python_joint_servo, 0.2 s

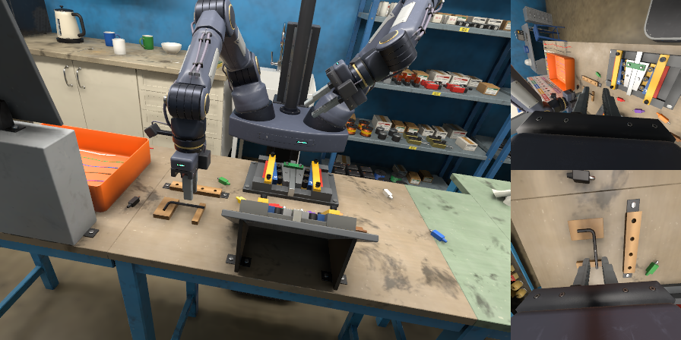R joints -5 57 -11 59 -12 65 -86, 626 -219 59, 0 0 -100, -100 -1 0, 22. L joints 0 19 11 102 25 58 -4, 434 47 244, 0 -71 -71, 0 71 -71, 24. Torso joints 580. Base. Camera 1174 -26 487, -85 -6 -52, -14 99 10
right.servo_j([-0.093, 0.987, -0.189, 1.027, -0.213, 1.138, -1.500])
right.gripper.move(0.022)
left.servo_j([0.000, 0.325, 0.184, 1.781, 0.443, 1.009, -0.061])
left.gripper.move(0.024)
torso.move(0.580)
base.move(0.000, 0.000, 0.000)

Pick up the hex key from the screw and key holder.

right.servo_j([-0.089, 1.002, -0.188, 1.033, -0.214, 1.118, -1.497])
right.gripper.move(0.021)
